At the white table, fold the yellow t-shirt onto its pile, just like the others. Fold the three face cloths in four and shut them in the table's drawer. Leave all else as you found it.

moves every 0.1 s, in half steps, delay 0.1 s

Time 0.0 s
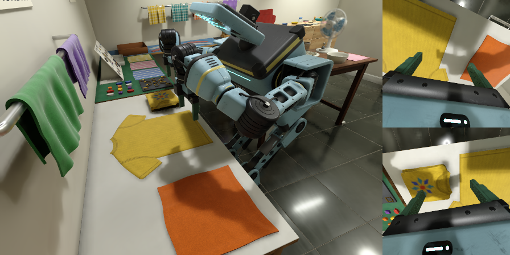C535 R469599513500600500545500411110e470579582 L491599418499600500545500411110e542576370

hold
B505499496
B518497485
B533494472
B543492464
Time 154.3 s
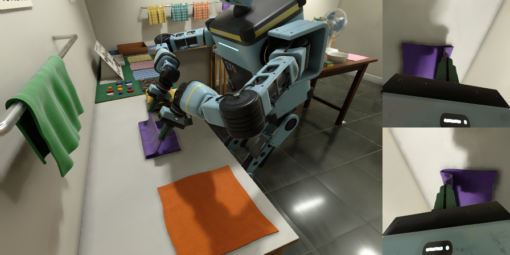C535 R440625468444580479575560528002e457561553 L461625411443580479425440473003e528565356

R524518510496500507500 L529518509498500510500e504510501
R526518510498498508500 L529520509498498510500e506518501
R528522511498498508500 L531522509496498507500
R529524509498500508500 L531524509496500507500
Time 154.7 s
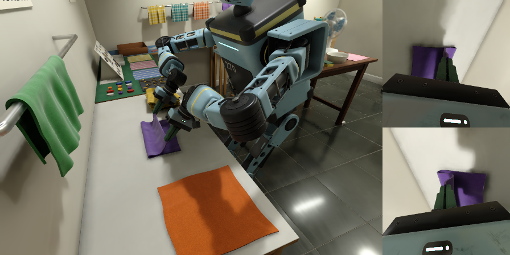C535 R446628470439576477571565527002e458565554 L467628413439576477429435474003e529568356

R529526509498500508500 L528526511498500508500
R525526508499500506500 L527526509499498506500
R523524508497500505500 L525524508499500504500
R519522507 L519520507497500503500
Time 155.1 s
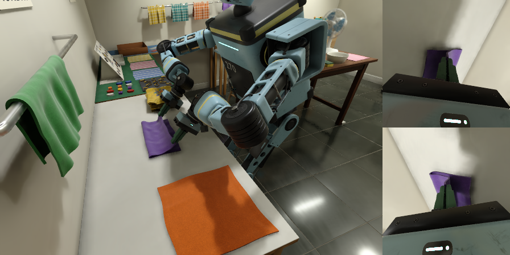C535 R452634472436573476568569526002e459571554 L473634415435572476432431474003e531574357

R517520506499500504500 L517520506
R513518505 L513518505499500504500
R512516503 L512516503
hold
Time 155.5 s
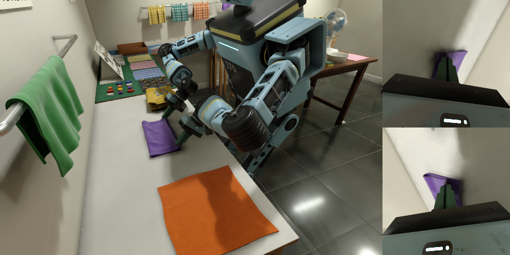C535 R456638473434571475566571525002e460575553 L477638416434571475434429475003e532578358

L502502500
hold
hold
R500500500
R500500500500500500514 L500500500500500500514
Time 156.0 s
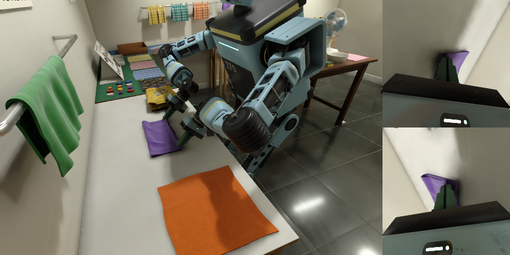C535 R456639473434571475566571525002e460576553 L478639416433570475434429475003e532579358

R500500502500500500505 L498498500500498500505
R498498501500500502497 L496496499500498500504
R498496500
R498496500500500500506 L498496500500500500507
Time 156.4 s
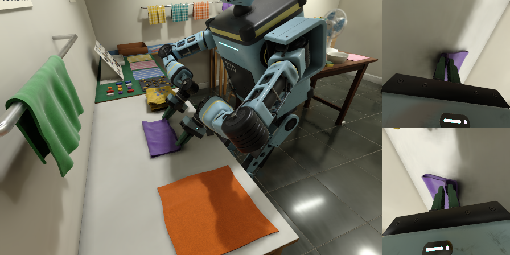C535 R456639474433570475566571525010e460576553 L477639416434571475434429475010e532579358

R498496500 L498496500
R498496500e496492499 L498496500
R508496502e497494497 L507496504
R517494506 L517494506
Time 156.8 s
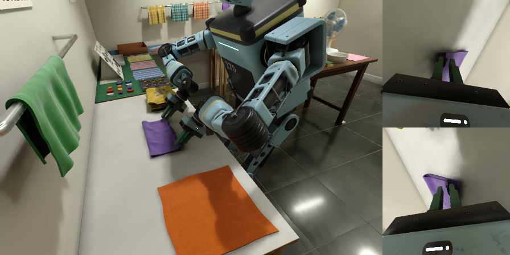C535 R456638473434570475566571525016e460575553 L477638416434571475434429475015e532578358

R523492508 L523492508
R524492510500500500505 L523492508500500500503
R521490507 L521488507e496494499
R515486506 L515486506500500498503
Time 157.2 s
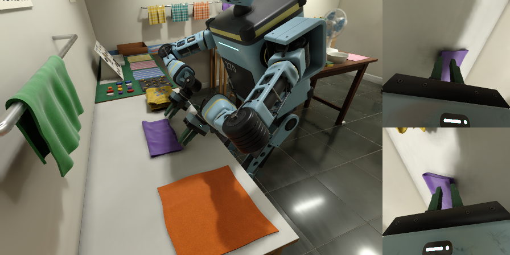C535 R461636475434570475566571525021e460575553 L482636418434571475434429475018e532579358

R510478502501500496500 L509480504501502496500
R507474504502500492503 L507474504501502494503
R506470501504500491500 L506470501504500491500
R506468501505502487504 L504468501505500487504
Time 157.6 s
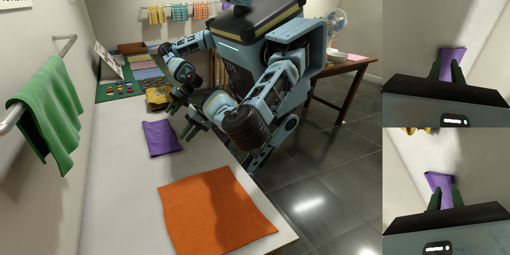C535 R463631476436573476568568526024e460574554 L484631419436573476431432475024e531576357

R506466501506502485500e491466502 L502466500506500485500
R503466503506500485503 L502466500506502483500
R502466500506500485500 L500466500506502483500
R502470500506502483500 L500470500506500485505
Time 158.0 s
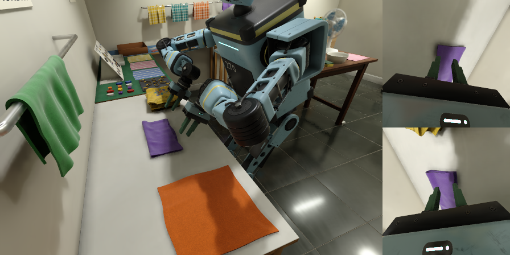C535 R464624476444580479575559528031e458567555 L485624419445581480424441472028e531570355

R500472500506502485500 L500474500505500487500
R500478500505500489500 L500478500503502488500
R500486500 L500486500502500492500
R500496500500500498505
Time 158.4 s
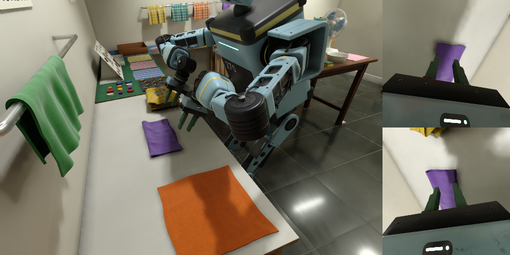C535 R464619476452586482581551529031e457562555 L485619419453586483419449471033e531566354

L498498500500500500500
hold
R500500500500500500497 L500500500
hold
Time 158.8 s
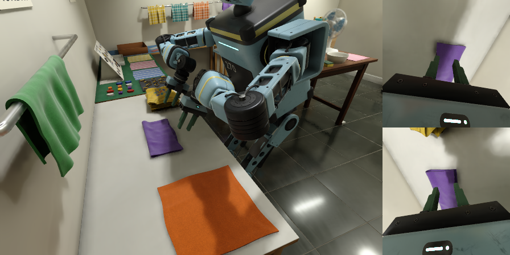C535 R464618476453586482581551529036e457562555 L484618419453587483419450471033e531565354

hold
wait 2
B500503500
B500506500
B500510500
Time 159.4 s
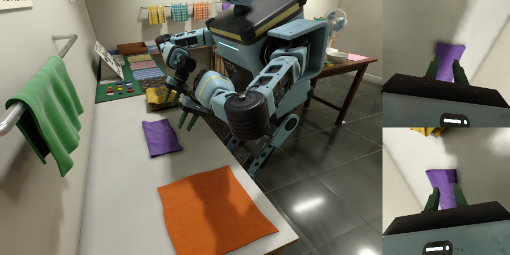C535 R464619476453586482581550529033e458562555 L485618419453587483419450471033e531565354

B500514500
B500517500
B500520500
B500523500
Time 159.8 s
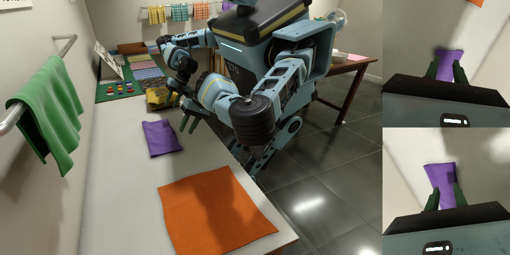C535 R466618470453586482581550529033e459562550 L487618413453587483419450471033e533565349

B500526500
B500528500
B501530500
B501533500
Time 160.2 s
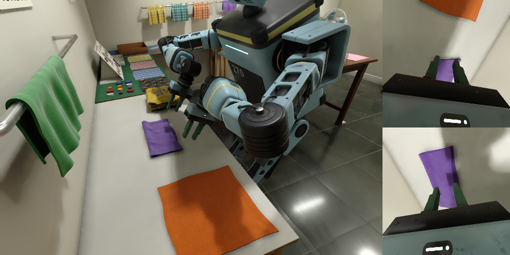C535 R470618459453586482581550529033e463562540 L491618402453587483419450471033e536565338

B500535500
B500536500
B500537500
B500538500
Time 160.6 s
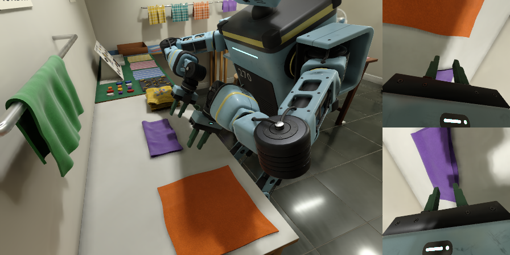C535 R475618445453586482581551529033e468562526 L496618387453587483419450471033e541565324

B500539500
B500540500
B500539500
B500539500
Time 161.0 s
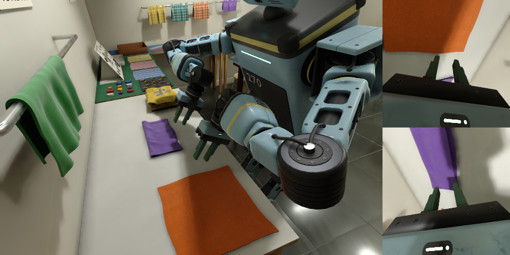C535 R482618427453586483581550529033e475562506 L502618369453587483419450471033e548565305

B501539500
B501538500
B500536500
B500535500
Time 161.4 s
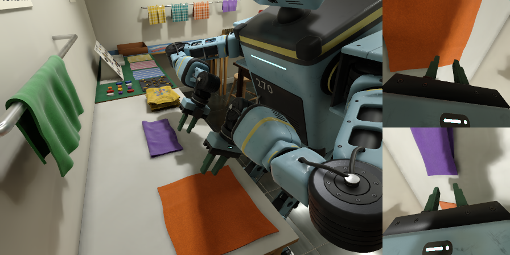C535 R486618413453586483581550529033e479562494 L507618356453587483419450471033e552565293

B500533500
B500531500
B500529500
B500527500
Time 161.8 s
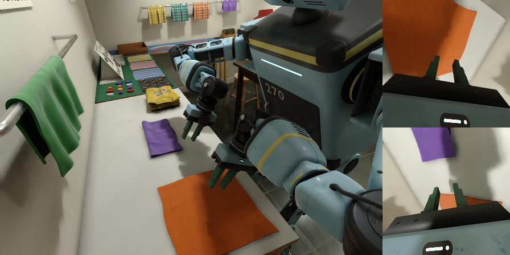C535 R491618400453586483581550529033e484562481 L512618342453587483419450471033e557565279

B500524500
B500521500
B500517500
B500514500
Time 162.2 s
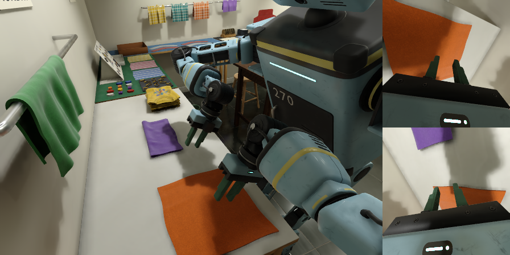C535 R495618389453586483581550529033e488562469 L515618332453587483419450471033e561565268

B500511500
B500508500
B500504500
hold
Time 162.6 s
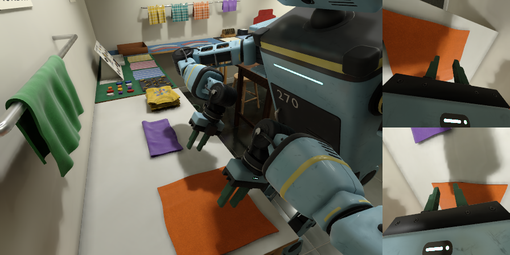C535 R496618386453586483581550529033e489562466 L516618329453587483419450471033e562565264

hold
hold
hold
hold
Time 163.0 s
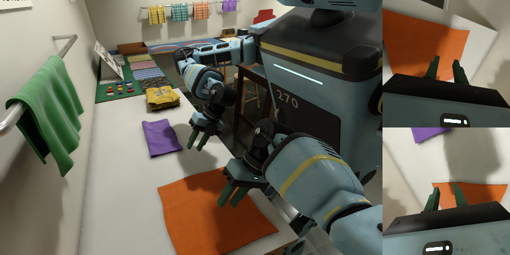C535 R496618386453586482581550529033e489562466 L516618329453587483419450471033e562565264

R494500490501500494500 L494500490501500496500
R486500480504500491500 L486502480504500493500
R482500473505500489500 L482502473505500489500
R482502473505500489500 L484502473505500489500
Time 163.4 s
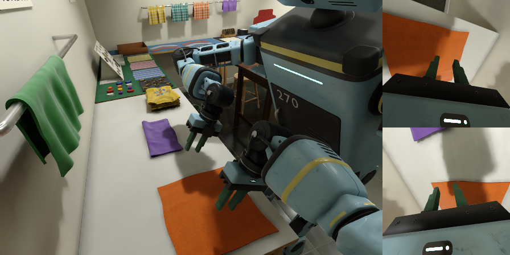C535 R494619384457589484583546530033e489561464 L515619327456589484417453470033e564564263

R480502473505500487500 L482502473505500489500
R478504470503500486500 L480506471505500487500
R475506467503500486500 L477508468506500485500
R475510467506498485500 L477508468506500485500
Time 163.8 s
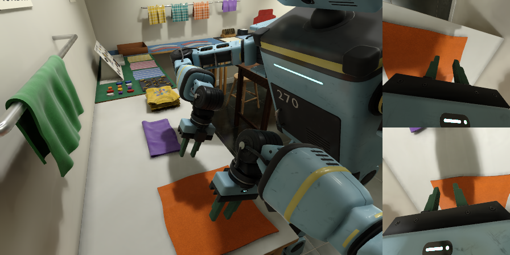C535 R489619378465593487587537532033e488561459 L510620320465593487413463468033e567562260

R473510467506498483500 L475510467506500483500
R473512467506500483500 L473514467506498483500
R471516468506500485500 L473516469506498483500
R470518472506500485500 L472518471508500483500
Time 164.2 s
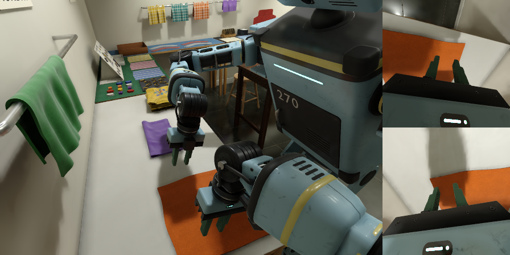C535 R483622370477597492591524534033e487561453 L505622313477597491409475466033e568561260

R471520476506500485500 L471520475508500485500
R470522480506500485500 L472522481506500485500
R471524485506500485500 L472524487506500485500e475502519
R472524487503500486500 L472524489505500487500
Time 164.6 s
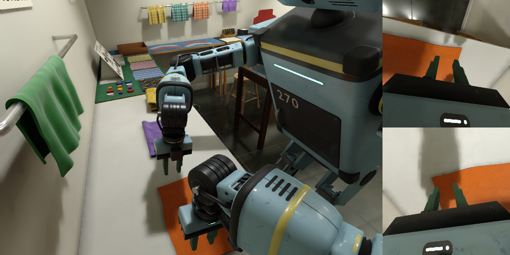C535 R477627366489599496593512535033e488563445 L498627308489599496407488465033e565563262

R474528490503500488500 L472528489505500489500
R476532490505500489500 L477534492505500489500
R481532493504500491500 L481532493502500490500
R487530495501500494500 L487530495501500494500
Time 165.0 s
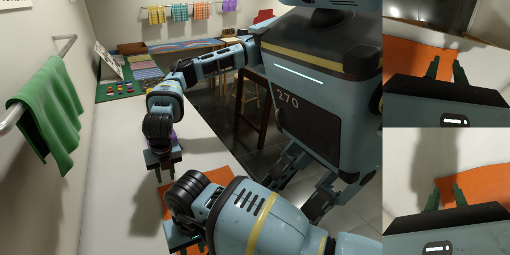C535 R471633363498600500594502535033e489566439 L493633306498600500406498465033e560565266

R492528498e502508490 L492528498
R498526500500500500500 L498526500
R500522500 L500522500500500500500
R500522500 L500520500
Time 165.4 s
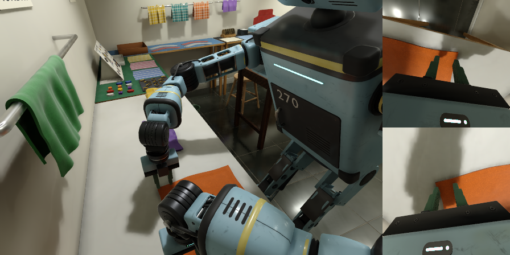C535 R470639363500600500594500535033e490569436 L492639305500600500406500465033e558568269

R498514500 L500514500
hold
hold
hold
R502504500 L500504498
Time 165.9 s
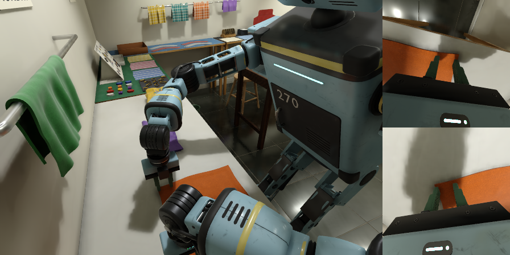C535 R470641363500600500594500535033e490570436 L492641305500600500406500465033e558569269

R502510500 L503510495
R500514500 L503512495
R500512500 L501508496
R500508500 L500506498
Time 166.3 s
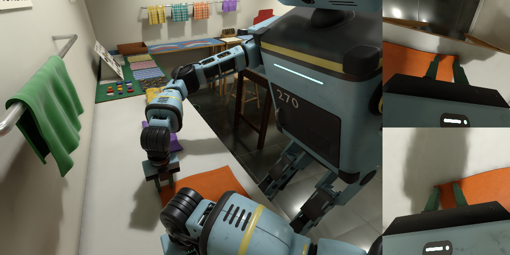C535 R470643363500600500594500535033e490571436 L492643305500600500406500465033e558570269

R500508500
hold
L500506498
L500508498
R500506500
R502506500500500500496 L502506499500500500495
hold
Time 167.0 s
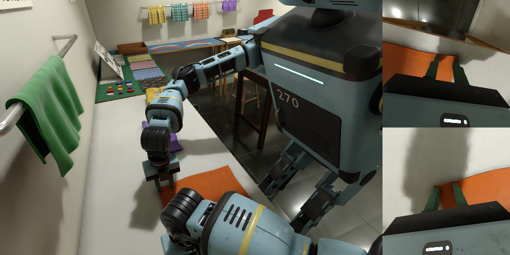C535 R470643363500600500594500535033e490571436 L492643305500600500406500465033e559570269

R504506501500500498490 L504506501500500498494
R503506503500500498496 L506506501
R503506503 L506506501498500500497
R505506503502500500500 L506506501
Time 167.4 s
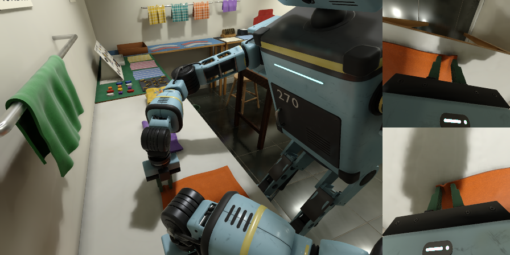C535 R471643363500600500594500535025e490571436 L492643305500600500406500465022e559570269

R505506503502500500492 L506508501500500498497
R505508503 L506508501
R503508503500500500496 L506506499500500498497
R503506503 L506506499
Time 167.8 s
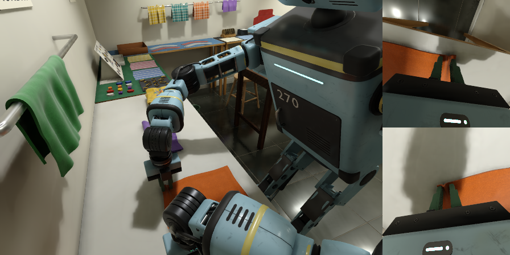C535 R471643363500600500594500535016e490571436 L493643305499600500406500465016e559570269

R505506503500500498496 L506508501500500500496
R505508503 L506508501
R505508503502500500497 L508506502500500498497
R505506503
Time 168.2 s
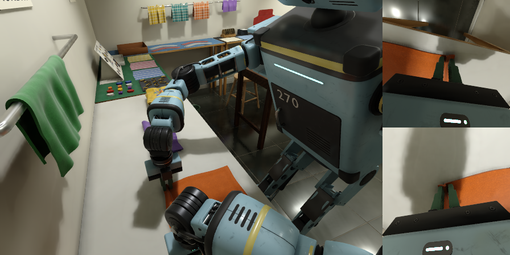C535 R472643363500600500594500535008e490572437 L494643305499600500406499465009e560570268

R505506503500500498497 L506508499499500498497
R505508503500500498500 L506508499
L508506502
R505506505 L508506500
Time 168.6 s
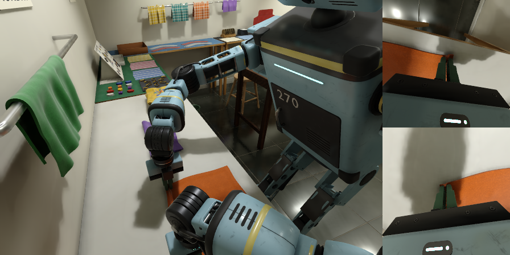C535 R473643364500600500594500535004e490572437 L494643306499600500406499465005e560570268

L508508500
R505508503500500500490
L506508501
hold
